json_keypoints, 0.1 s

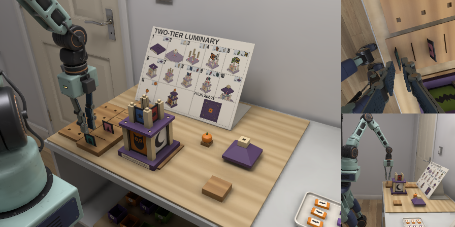R 369 188 902, 0 0 -100, 100 0 0, 17. Base. Camera -156 -507 1447, 69 50 -53, 57 -82 -3
{"arm": {"points": [369.2, 187.9, 1021.7, 351.0, 187.7, 901.7, 388.0, 187.8, 901.8]}, "base": [0.0, 0.0, 0.000]}

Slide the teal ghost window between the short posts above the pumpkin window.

{"arm": {"points": [370.2, 187.8, 1013.7, 352.0, 187.6, 893.7, 389.0, 187.6, 893.8]}, "base": [-0.1, 0.0, 0.000]}
